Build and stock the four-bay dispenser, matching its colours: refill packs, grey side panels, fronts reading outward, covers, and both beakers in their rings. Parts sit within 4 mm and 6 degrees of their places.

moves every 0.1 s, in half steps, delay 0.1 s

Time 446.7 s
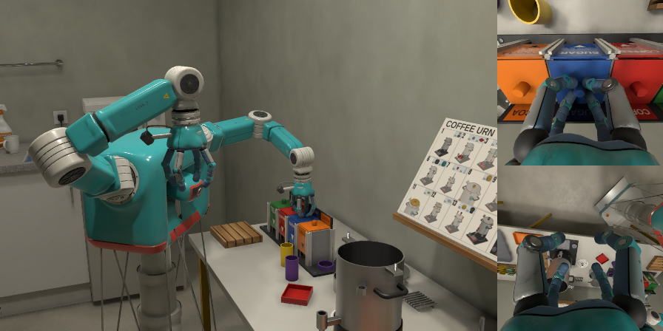C514 R462577527500600500530500595060t500463623i536500623m500536623r464500623e401557503 L543660701503600501411502545019t500515623i515500622m500483623r483500623e505586761

Li504500501
Lm500499500
hold
L498496500t500501500i501500500
L498480500
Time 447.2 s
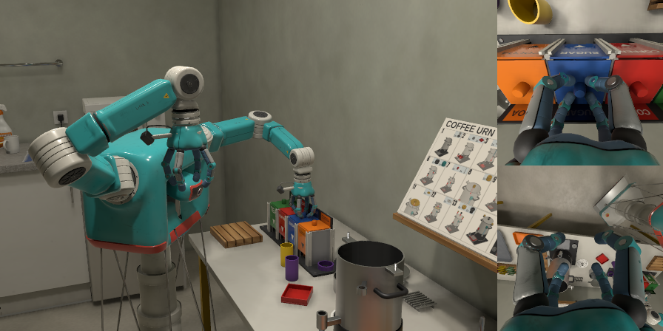C514 R462577527500600500530500595060t500463623i536500623m500536623r464500623e401557503 L543660701503600501411502545026t500519623i519500623m500480624r480500623e505586761

L498462500t500505500i505500500m500496500r496500500
L494450497500494500500t500513500i513500500m500488499r488500499
L489450493498488502500t500517500i518500500m500483500r483500500
L488460487497478506500m500486500
L488470481497470508500t500507500
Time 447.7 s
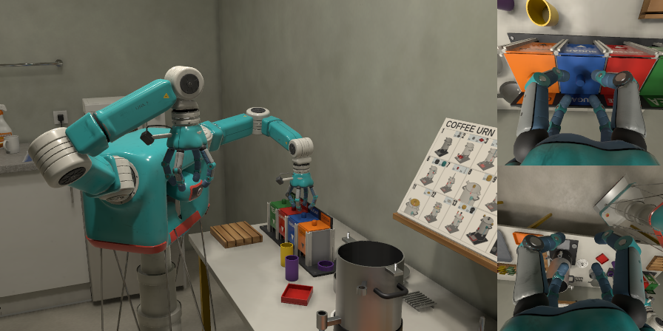C514 R461577527500600500530500595060t500463623i536500623m500536623r464500623e401557503 L541650700501600500407501537056t500535623i534500623m500466623r466500623e504582761

L485480476497466508500e510490487
L483486474495466507500
L480490472495466507500
L480494472495466507500
L480498470493466507500
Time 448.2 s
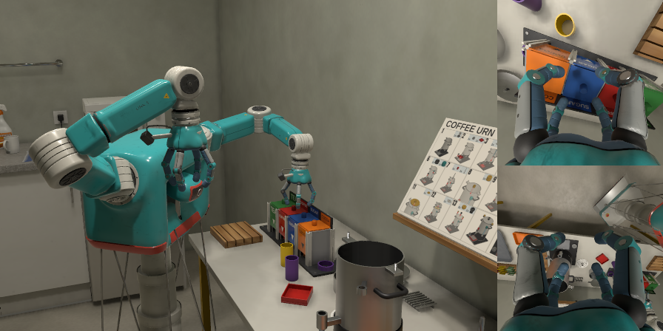C514 R461577527500600500530500595060t500463623i536500623m500536623r464500623e402557503 L536647693494600495400495506062t500538623i538500623m500463623r463500623e506581759

L482500470493466507500
L480502472493464507500
L480504472493466505500
L480508472491466505500
L483510474490466503500
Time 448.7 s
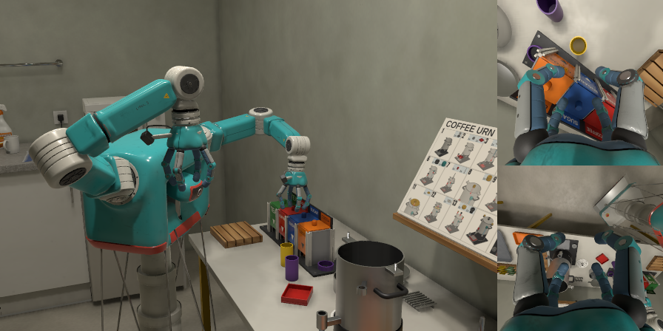C514 R461577526500600500530500595060t500463623i536500623m500536623r464500623e402557503 L531649684491598484405487472062t500538623i538500623m500463623r463500623e508583758

L483512474490466503500
L483514476490466503500
L483518478490464503500
L485522480492464501500
L486524482492466501500
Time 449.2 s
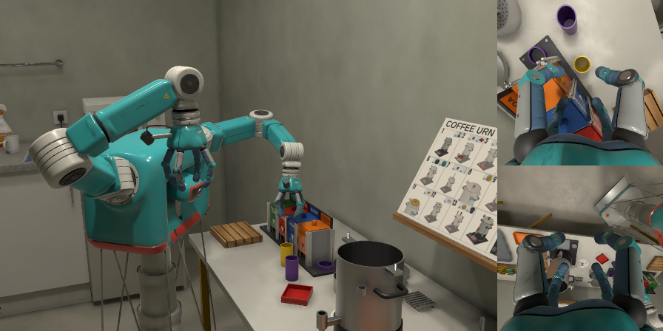C514 R461577527500600500530500595060t500463623i536500623m500536623r464500623e402557503 L527653678495597475417482447062t500538623i538500623m500463623r463500623e507586758

L488526483490466501500
L490528485490466499500
L491530489490466499500
L493532493490464499500
L493532495492464497500e495518507
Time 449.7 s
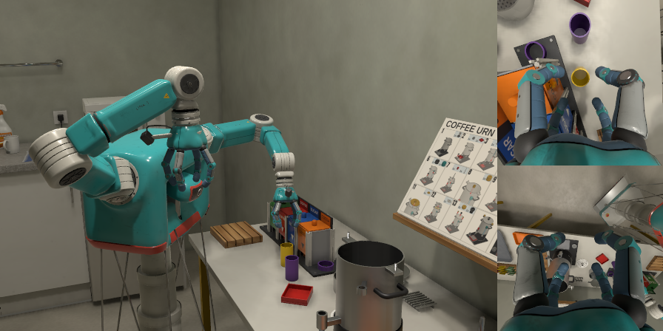C514 R461577526500600500530500595060t500463623i536500623m500536623r464500623e402557503 L525661674504594466438476425062t500538623i538500623m500463623r463500623e506591760

L494530497492468497500e495516507
L496528499492472497500e495520505
L498518500494482499500e496514502
L500504500e500504498
hold
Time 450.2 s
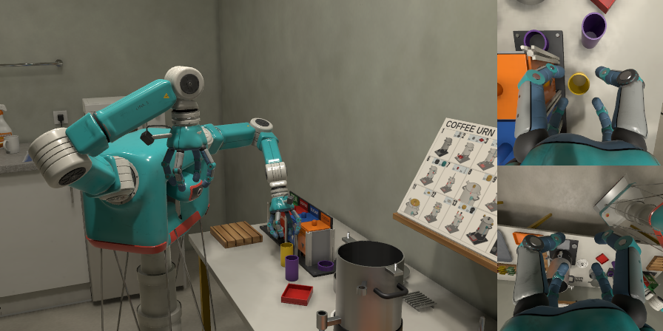C514 R462577527500600500530500595060t500463623i536500623m500536623r464500623e401557503 L524667674512592462454472416062t500538623i538500623m500463623r463500623e505594761

hold
hold
hold
L500516500
L502536502
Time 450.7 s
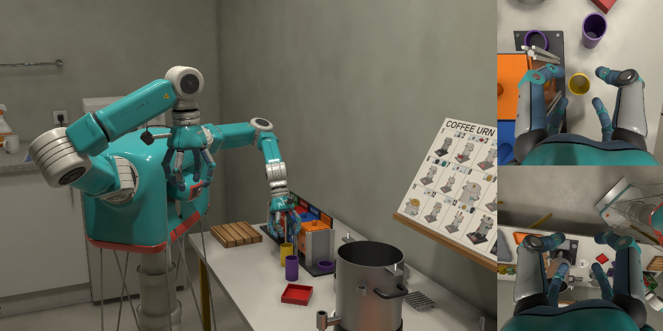C514 R461577526500600500530500595060t500463623i536500623m500536623r464500623e401557503 L524668673512592463454472416062t500538623i538500623m500463623r463500623e506595760

L502546502
L500546500t500496500i496500500m500505500r504500500
L500538500t500495500i495500500r505500500
L498528500t500495500m500505500r505500500
L500514500t500495500i495500500m500506500r505500500
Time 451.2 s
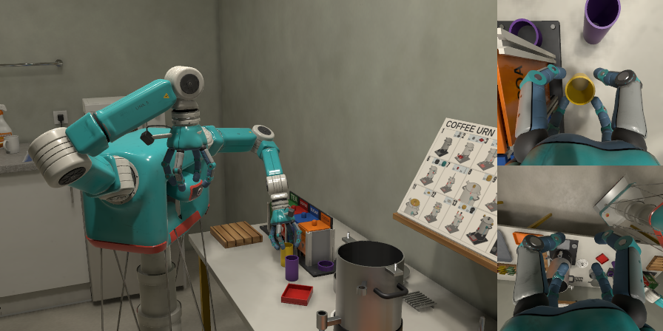C514 R461577526500600500530500595060t500463623i536500623m500536623r464500623e401557503 L525680674512592462454472416053t500533623i534500623m500467623r467500623e506602759

Lt500495500i495500500m500506500r505500500
Lt500495500i495500500m500506500r505500500
Lt500495500i495500500m500506500r505500500
Lt500499500i495500500m500501500r501500500
Lt500499500i499500500m500502499r502500499
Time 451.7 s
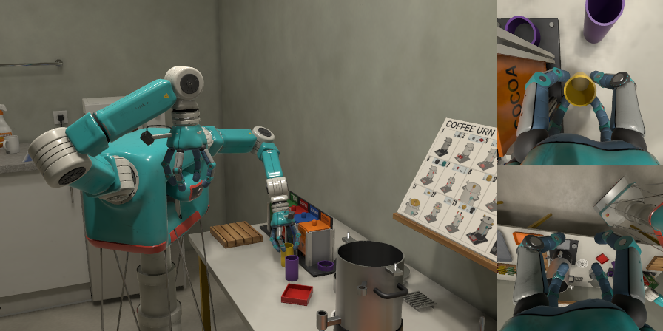C514 R461577527500600500530500595060t500463623i536500623m500536623r464500623e401557503 L525680674512592462454472416043t500528624i528500623m500472624r471500624e506602759

L498494500t500495498i495500498m500508497r507500497
L498480500t500491497i490500496m500513495r513500496
L498460502t500489496i487500495m500516494r515500495
L499438504
L499422508t500491497
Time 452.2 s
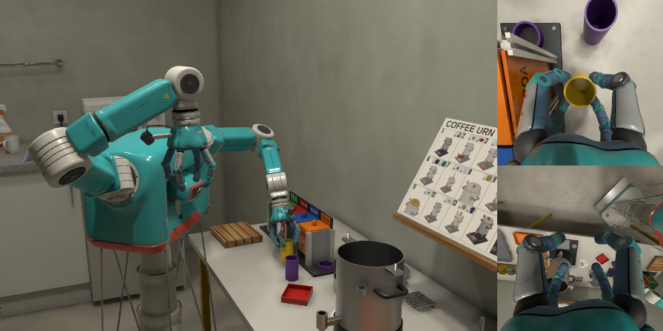C514 R462577527500600500530500595060t500463623i536500623m500536623r464500623e401557503 L525673674513592462454472416040t500527623i527500622m500473623r473500623e506598760

L498406516
L497400527
L495398539
L494402547
L495406555
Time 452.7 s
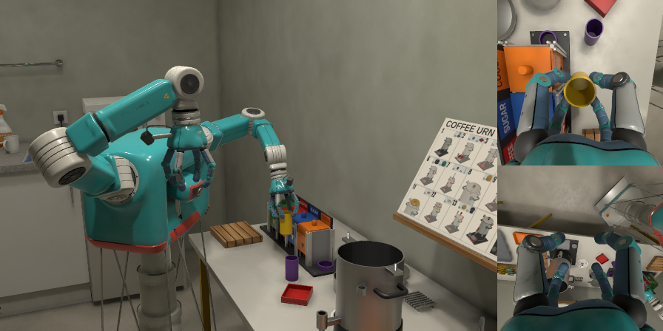C514 R462577527500600500530500595060t500463623i536500623m500536623r464500623e401557503 L524648682513592463454472416040t500527623i527500622m500473623r473500623e496580769

L496412561
L495416569498500500500
L494422575
L494430581498500500500
L493436588496500501500e399464517
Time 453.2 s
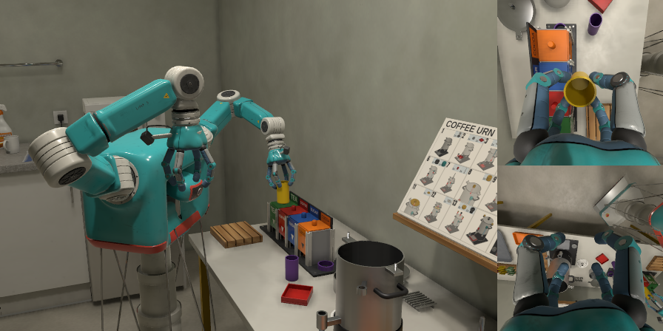C514 R461577527500600500530500595060t500463623i536500623m500536623r464500623e401557503 L523625703514591462454472416040t500527623i527500622m500473623r473500623e472564777

L494444592e405474512
L494452596
L493462600498502500500
L493472602
L493488606498500498500
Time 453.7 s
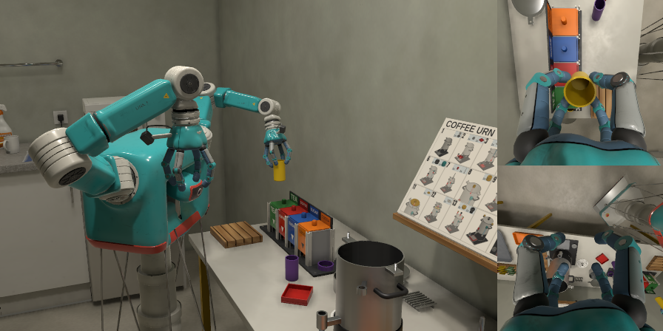C514 R461577527500600500530500595060t500463623i536500623m500536623r464500623e401557503 L522616727513591460454470417040t500527623i527500622m500473623r473500623e449559778

L493506606
L493526602498500500500
L496542593
L497560583498500498500
L495574573
